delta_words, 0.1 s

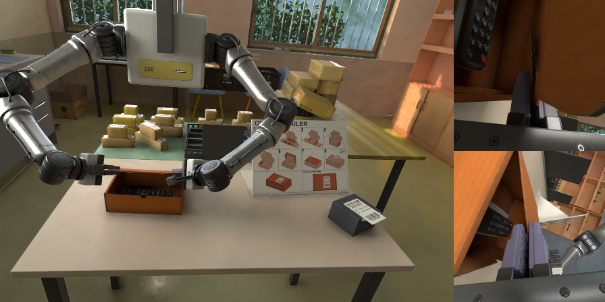R -330 504 783, 65 38 66, -1 -86 51, 5. L -118 505 794, -71 38 59, -5 -86 50, 5. Base. Camera 1436, 4 45 89, 100 -9 0

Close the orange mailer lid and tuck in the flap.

R down 1 tipnear 1 ccw 1 tipright 1 close 5 L right 0 tipleft 1 open 15 B500500500
